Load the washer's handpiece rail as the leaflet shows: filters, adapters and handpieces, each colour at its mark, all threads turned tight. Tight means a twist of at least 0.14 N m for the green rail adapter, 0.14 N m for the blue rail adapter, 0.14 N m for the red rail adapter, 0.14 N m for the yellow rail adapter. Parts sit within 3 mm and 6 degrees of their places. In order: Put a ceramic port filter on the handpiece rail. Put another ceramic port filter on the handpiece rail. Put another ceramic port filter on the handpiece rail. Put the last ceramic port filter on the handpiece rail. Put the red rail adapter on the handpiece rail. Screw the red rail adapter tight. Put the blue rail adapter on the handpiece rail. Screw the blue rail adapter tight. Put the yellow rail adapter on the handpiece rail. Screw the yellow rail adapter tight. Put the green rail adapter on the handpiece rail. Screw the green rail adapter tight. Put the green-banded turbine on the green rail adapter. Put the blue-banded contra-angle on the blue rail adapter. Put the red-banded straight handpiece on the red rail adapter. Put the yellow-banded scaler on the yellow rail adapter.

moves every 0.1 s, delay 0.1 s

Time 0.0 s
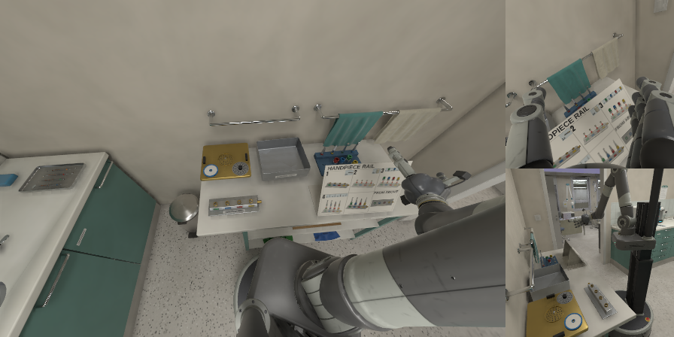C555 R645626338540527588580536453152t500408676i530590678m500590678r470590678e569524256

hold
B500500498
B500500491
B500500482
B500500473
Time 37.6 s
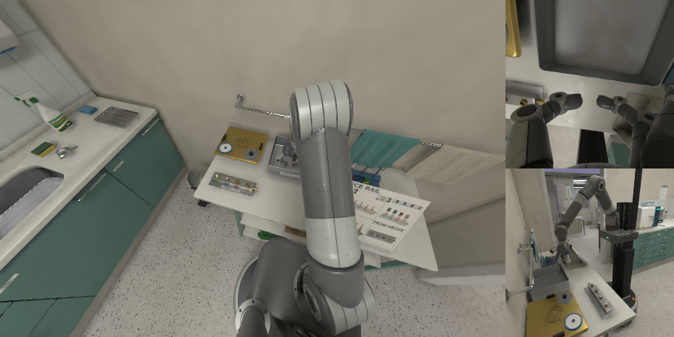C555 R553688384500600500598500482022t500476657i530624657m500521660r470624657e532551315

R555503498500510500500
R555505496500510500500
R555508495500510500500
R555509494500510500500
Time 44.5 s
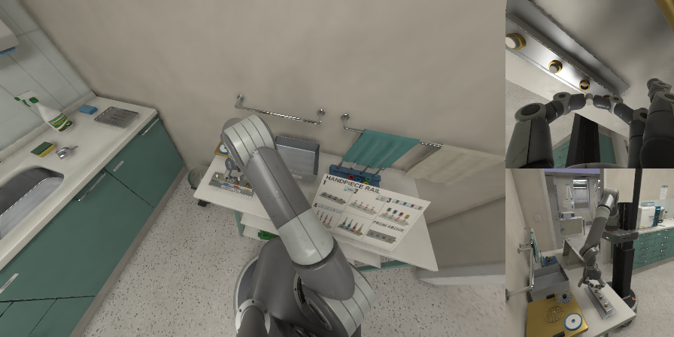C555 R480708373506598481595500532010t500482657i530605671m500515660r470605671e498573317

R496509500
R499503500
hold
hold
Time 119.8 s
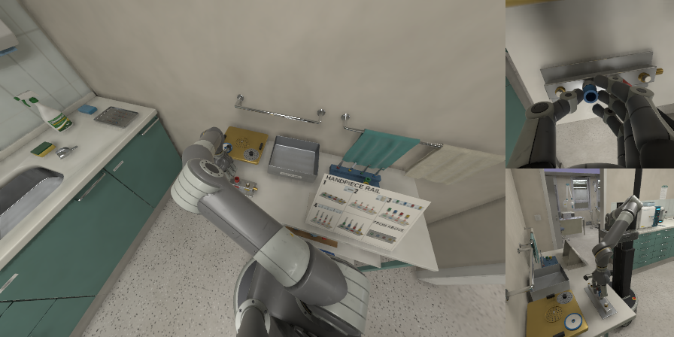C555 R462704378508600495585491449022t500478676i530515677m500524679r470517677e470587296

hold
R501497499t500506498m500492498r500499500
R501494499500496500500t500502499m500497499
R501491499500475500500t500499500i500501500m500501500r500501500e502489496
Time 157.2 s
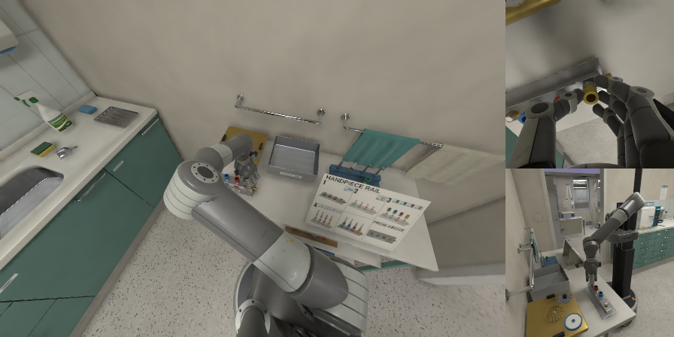C555 R493704369507600495576491436022t500478676i530516677m500523678r470517677e469582291

R500492498499497500500t500499500m500499500
R500489497500476500500t500499500i500502500m500502500r500502500
R500489498500453500500t500498499i500503500m500503499r500503500
R500493498500443500500i500504500m500503500r500504500
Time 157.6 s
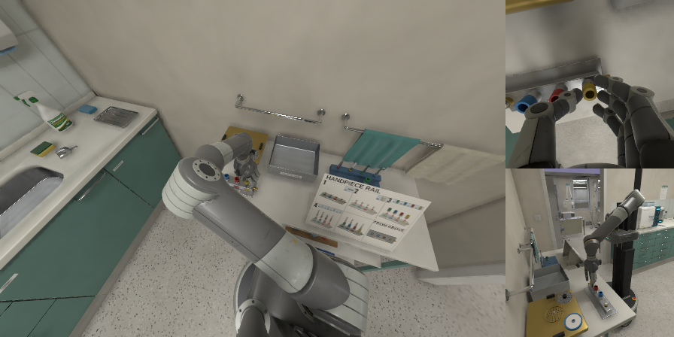C555 R493700368509600498594491467026t500476676i530517677m500525678r470518677e473575290

R500498499500442500500i500504500m500501500r500504500
R500500499500443499500t500498500i500505501m500499500r500504500e519476504
R501499498500442499500i500504501r500503501
R501499498500442500500i500503501
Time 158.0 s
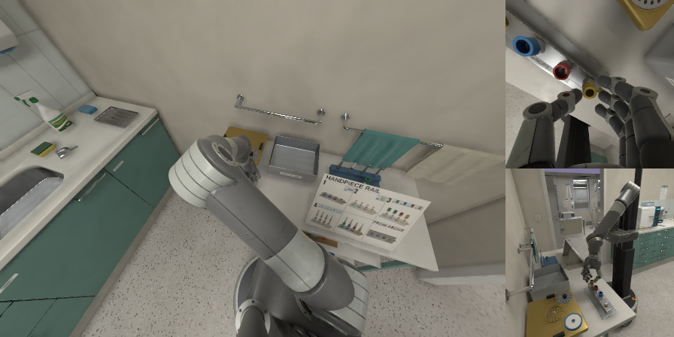C555 R493700368508599505584490553028t500474676i530522677m500525678r470523677e482563292

R501499500500442500500i500502501r500502501
R501500500500443500500r500501500
R501500499500443500500
R502499499499442500500e537487517
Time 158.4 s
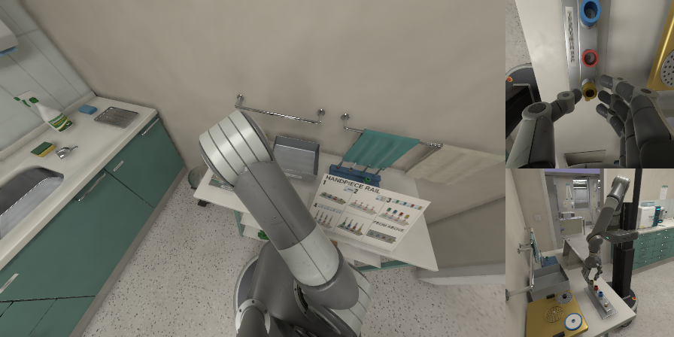C555 R493700368501599510512490599028t500474676i530524678m500525678r470524678e498554299

R502499500499442500500
R502500501500443500500
R502500501500443500500
R502500501499442500500
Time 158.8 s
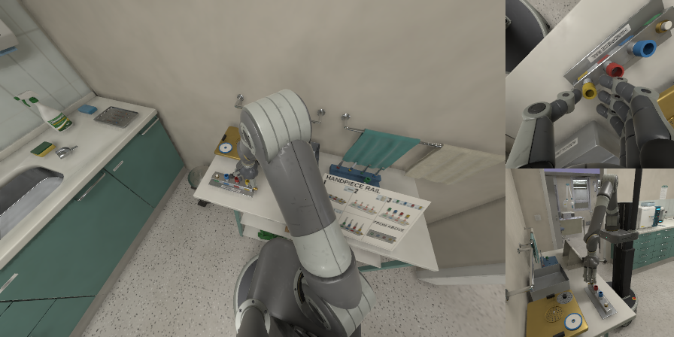C555 R493700368494600508431491572028t500474676i530524678m500525678r470524678e513551307

R501499501499442500500
R500500501500442500500e528504516
R500500502500443500500
R500501501499443500500
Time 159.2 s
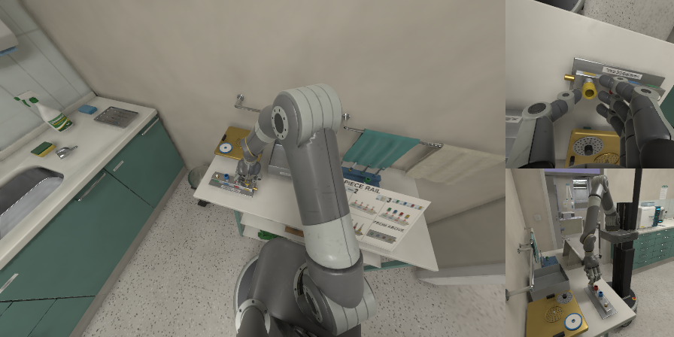C555 R493699368491600501400491502028t500474676i530524678m500525678r470524678e524552312

R500501501499442500500
R500502501500442500500e515511513
R499504501500443500500
R498506500500443500500
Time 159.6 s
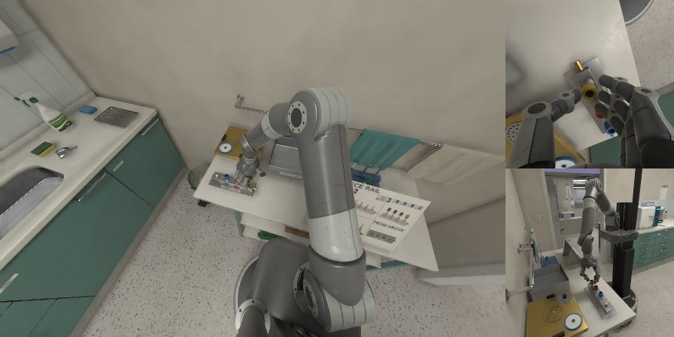C555 R493700369494600494436491424028t500474676i530524678m500525678r470524678e533556319

R499507501500446500500
R500504500500467500500
R500501499500489500500
R500500500
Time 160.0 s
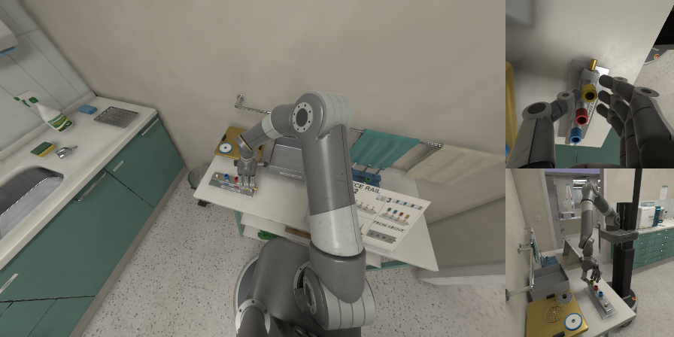C555 R493702369499600491493491401028t500473676i530524678m500525678r470524678e537560323

hold
hold
hold
R500501500t500505500i500495500m500495500r500495500
R500502501
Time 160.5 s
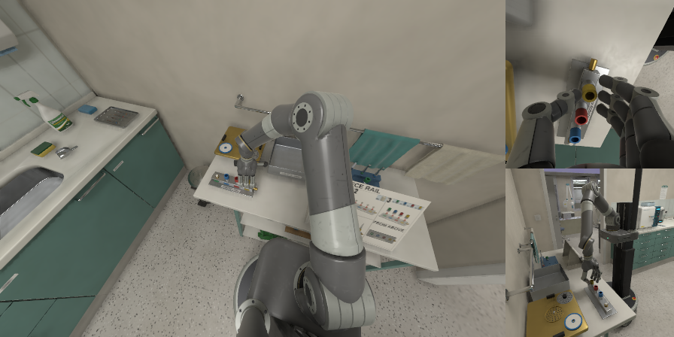C555 R493703369499600491493491401027t500474676i530523678m500524678r470524678e537561324

R500502501i500495500m500495500
Rt500501500i500500499m500499500r500501500
R501501500500502500500t500503498i500499499m500497498r500500499
R501501500500507500500t500506498i500498499m500495498r500498499
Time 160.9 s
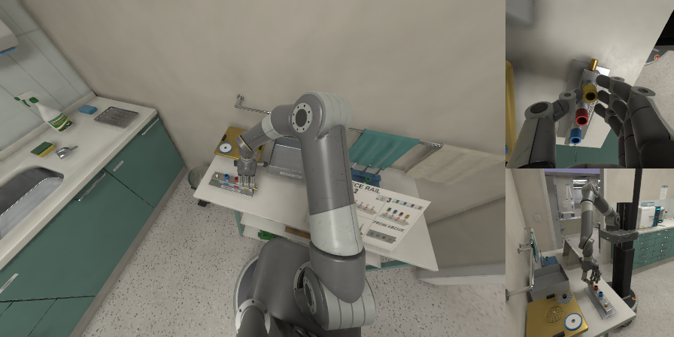C555 R493703369499600491491491401024t500476676i530520678m500524678r470521678e536561324

R501501499500525500500t500507497i500497499m500494498
R501500499500544500500r500497499e490492493
R501500498500554500500m500493498
R501500498500558500500i500499500
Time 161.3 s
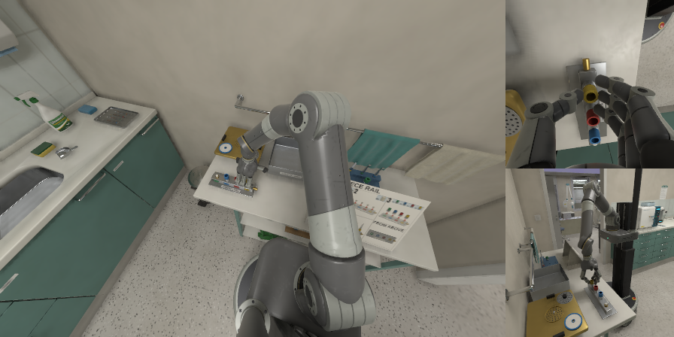C555 R493703369494600493438491422023t500478675i530517677m500524678r470518677e533558321

R501500497500558501500
R501500497500558501500
R500500497500558500500e476492486
R500500497500558500500
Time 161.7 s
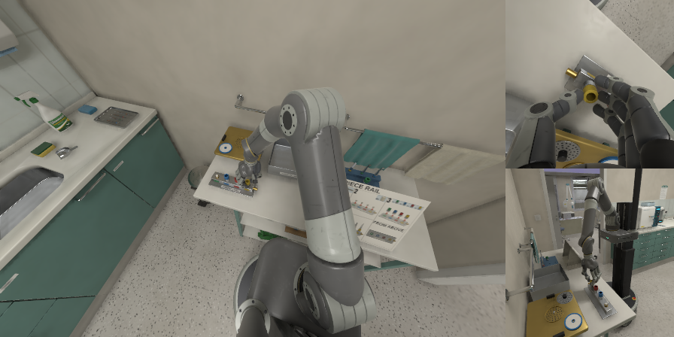C555 R493703368491600501400491499023t500478675i530516677m500524678r470518676e525554316

R499500497500558500500
R499500497500558500500e466497482
R498500498500558500500
R498500498500557500500
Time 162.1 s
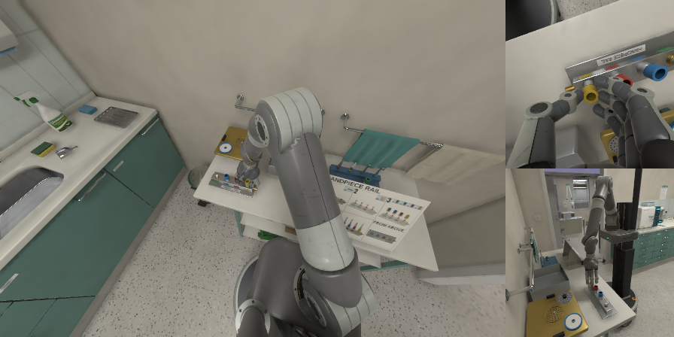C555 R493703368493600507429490569023t500478675i530516677m500524678r470518676e516553311

R498500498500557500500e459506480
R498500498500558500500
R498500499500558500500t500505499m500492498
R498500500500558500500
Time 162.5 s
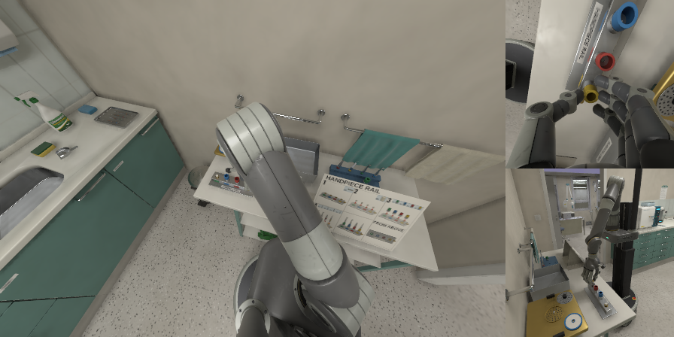C555 R493704368501600509519491598023t500478675i530516677m500524678r470518676e495557300

R498500500500558500500
R498501501500557499500e462526482
R499501501500558500500i500499500m500491498
R499500501500558500500
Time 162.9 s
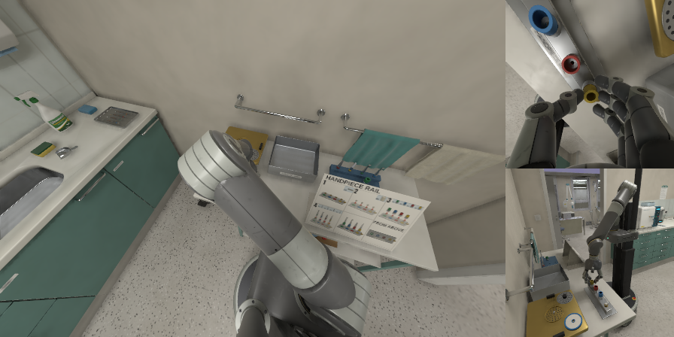C555 R492703368508600505582491556023t500478675i530516677m500524678r470518676e483564295

R500500501500558500500
R500501501500558500500t500506498r500499500e478529494
R501501501500558500500
R501501501500553500500
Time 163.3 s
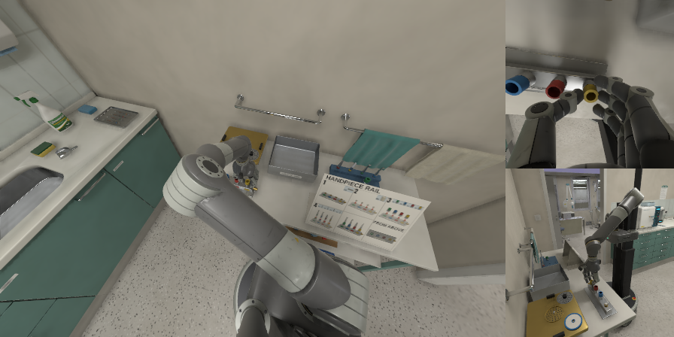C555 R492703369509600497591491460022t500478675i530515677m500524678r470517676e470579291

R501501500500533500500
R500500500500511500500
hold
hold
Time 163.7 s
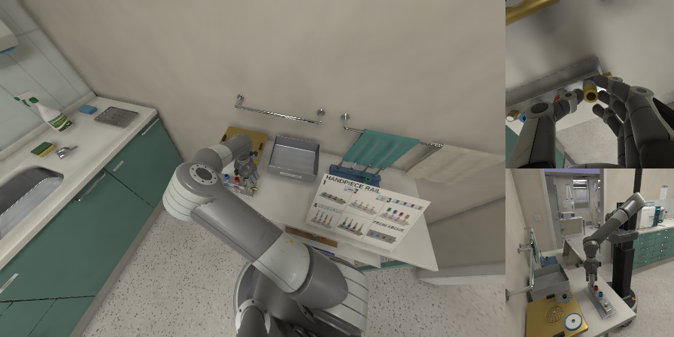C555 R492703369507600494576491435022t500478675i530515677m500524678r470517676e469582291

R501497499t500503499m500495499
R501494498500496500500t500499500m500499500
R501492498500475500500t500499500i500502500m500502500r500502500
R500490498500453500500t500498500i500503500m500503500r500503500
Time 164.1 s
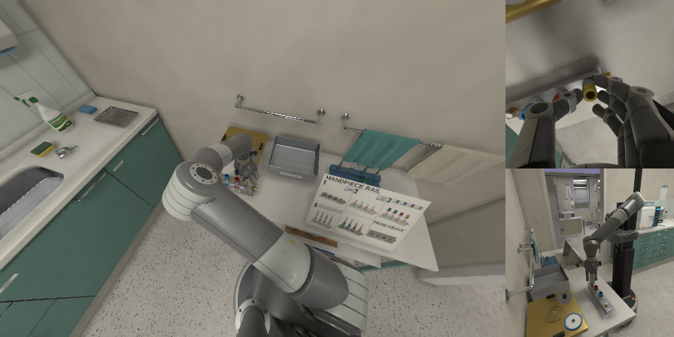C555 R493702368508600496585491449025t500476676i530516677m500524679r470517676e470579290

R501493499500444500500i500503500m500503500r500503500
R501498499500442500500i500505501m500501500r500503501e516475501
R500500499500442499500t500499500i500505501m500499500r500504501
R500500498500442499500t500499500i500505501r500504501
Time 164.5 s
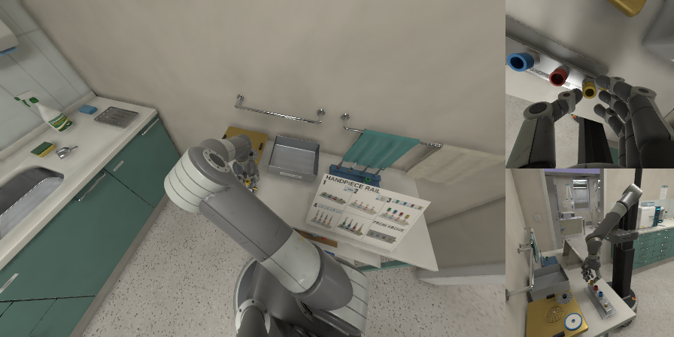C555 R492700368509600503594490533028t500475676i530521677m500526679r470521677e478567291

R501499499500442500500t500499500
R502499499500442500500t500499500i500502500m500499499r500502501
R502500499500443500500t500499500i500502500
R501500499500443500500
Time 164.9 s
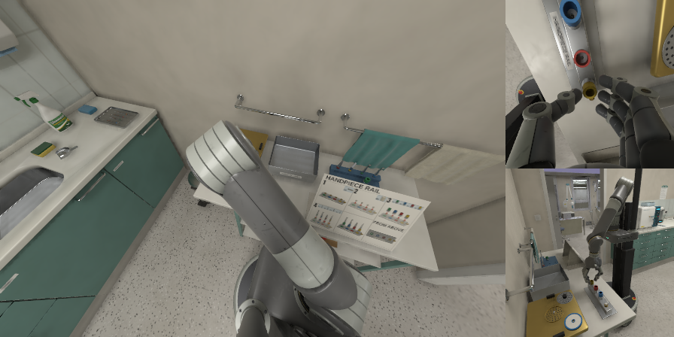C555 R493700368504600509534490594027t500474676i530524678m500525678r470524678e492557297

R502499500500442500500r500501500
R502499500499442500500
R502499501499442500500
R501499502500443500500e535496518
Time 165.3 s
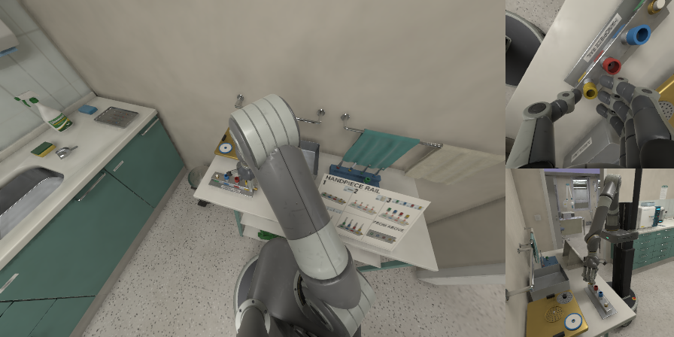C555 R493700368496600508448491585028t500474676i530525678m500525678r470525678e509551305

R501500501500443500500
R501500500499442500500
R501500501499442500500
R501500502499442500500e526507516
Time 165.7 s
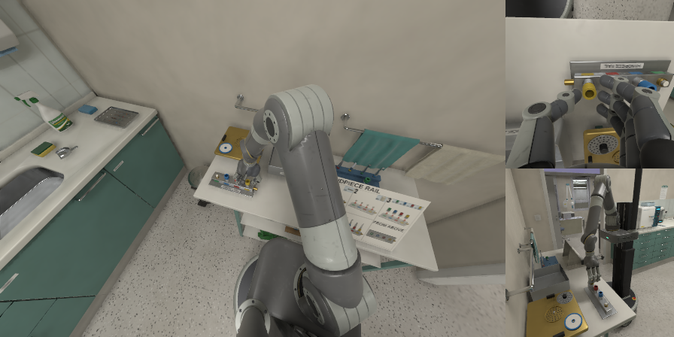C555 R493700368491600502401491513028t500474676i530525678m500525678r470525678e523552313

R500500501499442500500
R499500501500443500500
R500502501500443500500e516511513
R500504501500442500500
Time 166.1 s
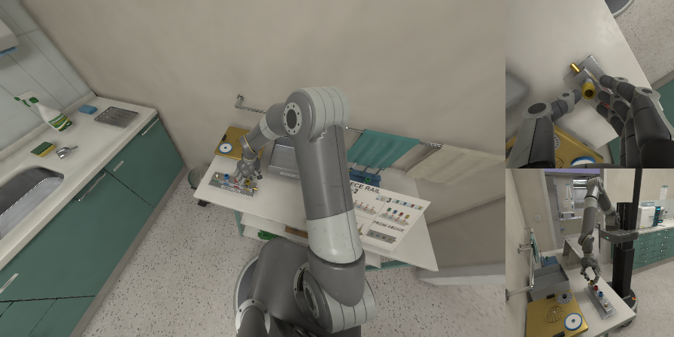C555 R493700368494600494427491432028t500473676i530525678m500525678r470525678e532556319

R499507501499442500500
R499507501499447500500e505513511
R499505501500467500500e500507506
hold
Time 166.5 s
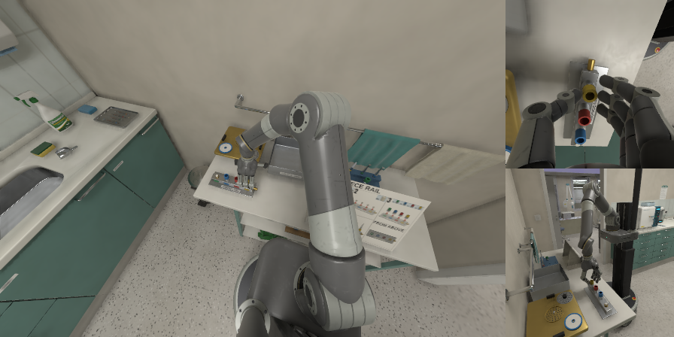C555 R493703369499600491492491401028t500473676i530525678m500525678r470525678e535560323

R500500499500499500500
hold
hold
R500501500t500504500i500497500m500497500r500496500
R500502501t500505500i500496500m500496500r500495500
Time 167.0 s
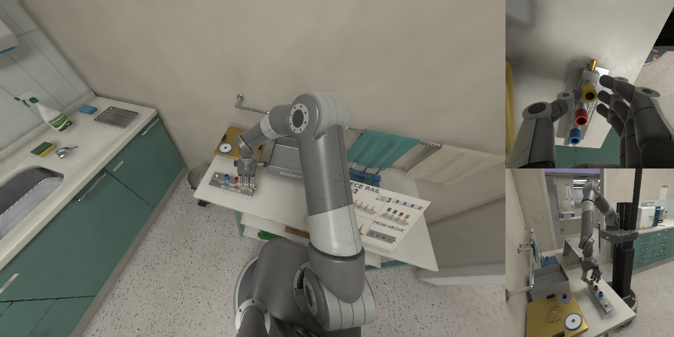C555 R493703369499600491493491401028t500473676i530525678m500525678r470525678e535561323

R500502501i500496500m500496500r500495500
Rt500499500i500496500m500501500r500496500
R500501500500502500500t500502499i500501500m500498500r500500499
R500501500500507500500t500505498i500500499m500497499r500499499
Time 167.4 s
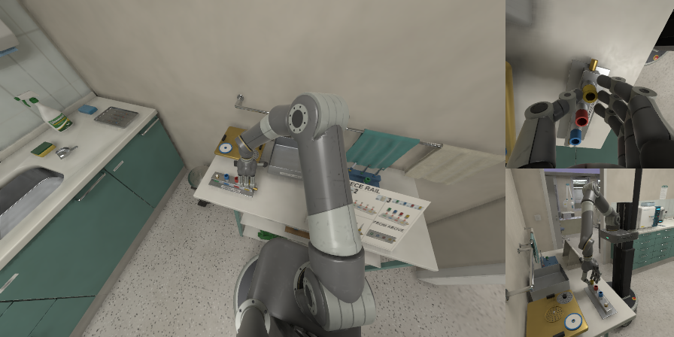C555 R493704369499600491491491401025t500476676i530520678m500524678r470519678e535561324

R501500499500525500500t500509497i500498499m500495499r500498499
R502500499500544500500m500494498
R502500498500554500500
R501499497500557500500r500498500
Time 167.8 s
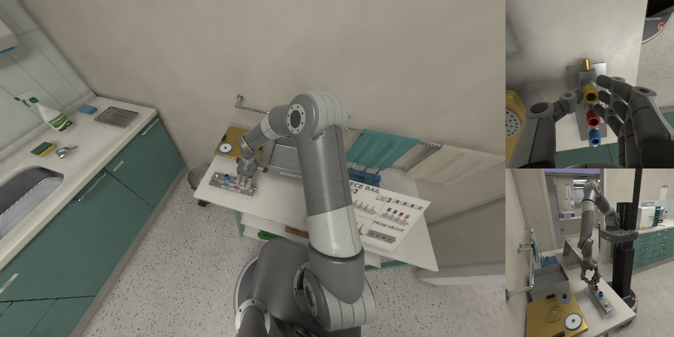C555 R493704369495600493439491421023t500478675i530519677m500524678r470518677e532559321

R501499497500558501500i500499500m500493498e483489487
R501500497500559501500t500507498
R500499497500558500500
R500500497500558500500
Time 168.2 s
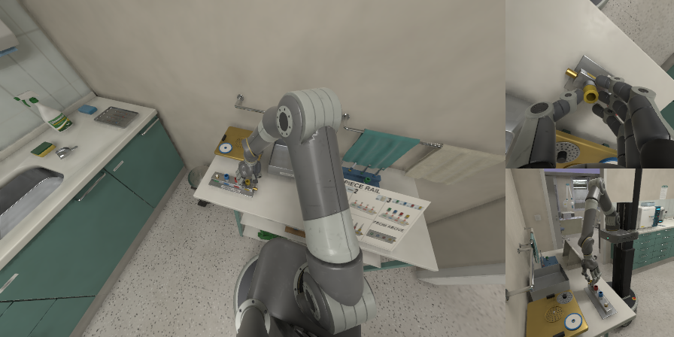C555 R494704368490600500400490498023t500478675i530518677m500524678r470516677e524555316

R499500497500558500500t500507498
R498499497500558500500i500499500m500492498
R498500498500558500500
R498500498500558500500
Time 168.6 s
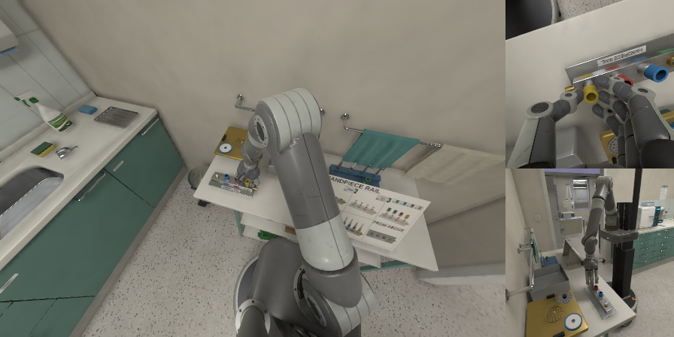C555 R493704368494600507436490576022t500479675i530517677m500524678r470516677e512553309

R498500498500558500500e457506477
R497500499500558500500
R497500500500558499500
R498500500500558499500
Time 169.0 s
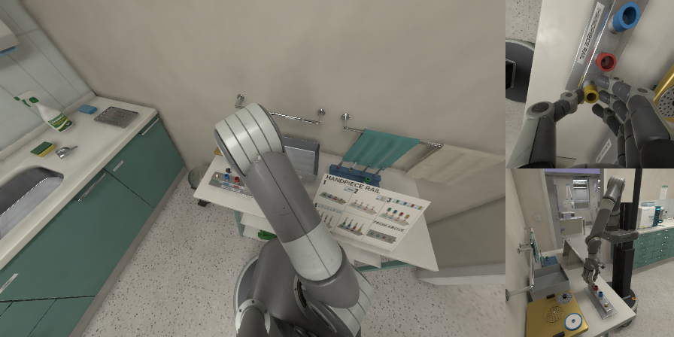C555 R493704368501600509518491598022t500479675i530517677m500525679r470516677e494557300

R498500501501558500500
R498500501501557500500
R499500501500557500500
R500500502500558500500
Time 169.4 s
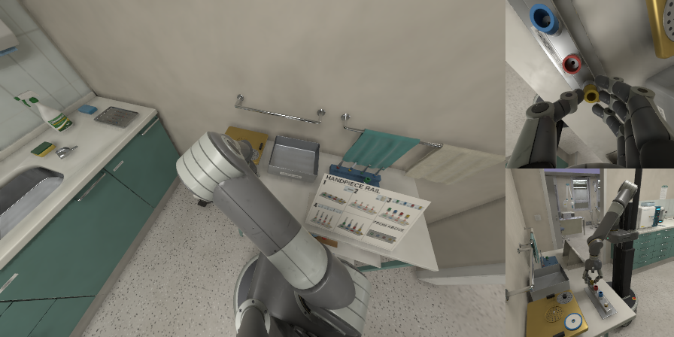C555 R492704368508600505588491547022t500479675i530517677m500525679r470516677e479567293

R500500502500558500500e474530491
R501500501500557500500
R501500501500557500500
R501500501500554500500m500490497r500499500
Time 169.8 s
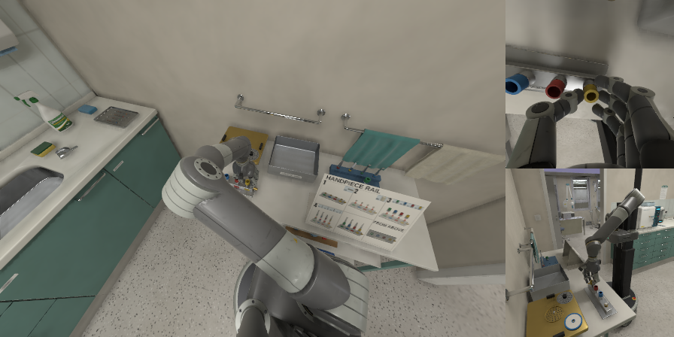C555 R492704368509600498596491473022t500479675i530517677m500524679r470516677e471577290

R501500500500533500500
R501500499500511500500
R501500499
hold
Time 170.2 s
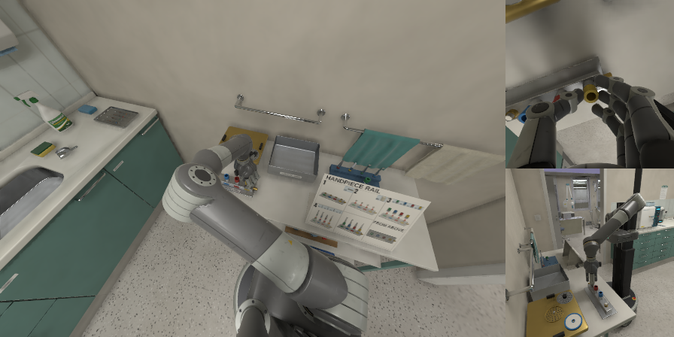C555 R492704369508600495577491436022t500478676i530517677m500524678r470515677e468583290

R501499499t500505499m500493498
R501497499t500502500m500498500
R501494499500496500500t500499500i500501500m500501500r500501500
R501491498500476500500t500498499i500503500m500502500r500503500
R500490498500455500500t500497499i500504500m500504500r500504500
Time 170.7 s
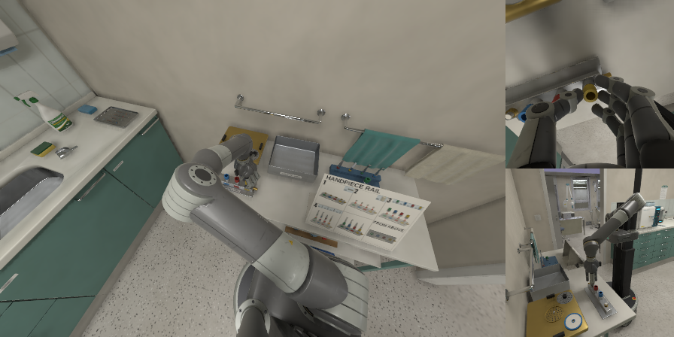C555 R493702368508600495581491443025t500476676i530517677m500525679r470516677e470580290

R500494498500446500500m500503500e513475498
R500498499500445500500i500503500m500499500r500505500
R500500499500445499500i500503501r500505501
R501499499500445499500i500503501
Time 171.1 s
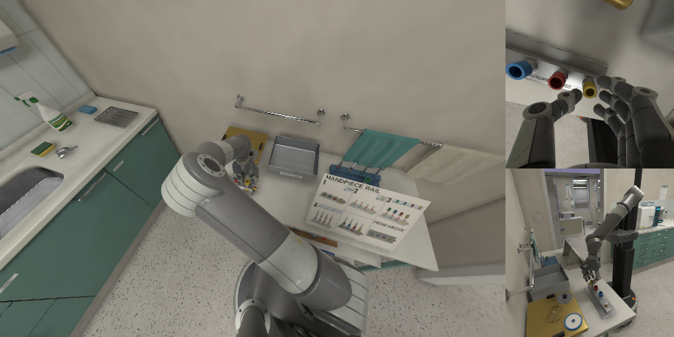C555 R493700368509600502598491520029t500474675i530521677m500527679r470520677e477568290

R501499498500445500500m500499499r500503501
R501499499500445500500t500499500
R501500499500445500500i500501500
R501499500500445500500
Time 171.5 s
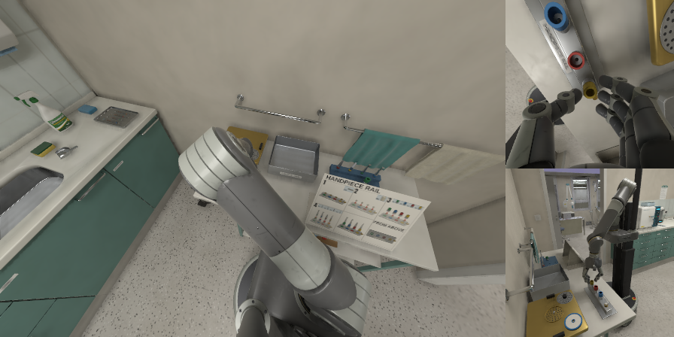C555 R493700368505599509549490586028t500474675i530523678m500525678r470524678e490557296

R502499500500445500500e534485517
R502499500499445500500
R502500500499445500500
R502500501500445500500
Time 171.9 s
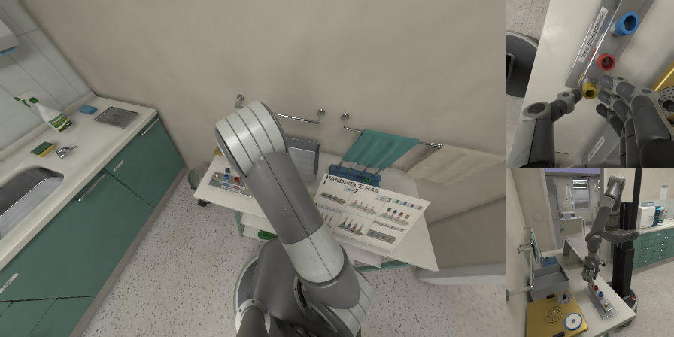C555 R493700368497600509468490594028t500473676i530524678m500525678r470524678e506552304

R501500501500445500500
R501499501500445500500
R501500501499445500500
R501500501499445500500e526505516
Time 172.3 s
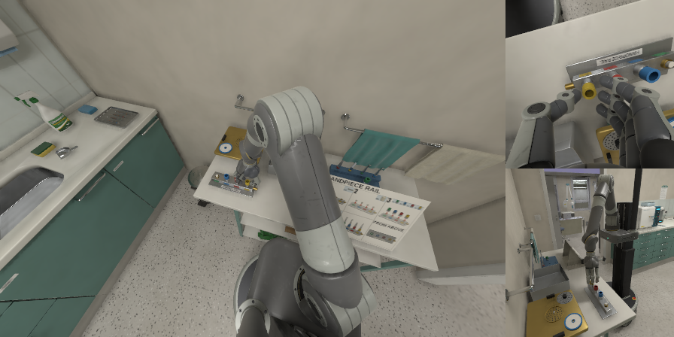C555 R493700368492600505408491538028t500473676i530524678m500525678r470524678e520552311

R500500501499445500500
R500500501500446500500
R500502502500446500500
R500504501500445500500e514512514
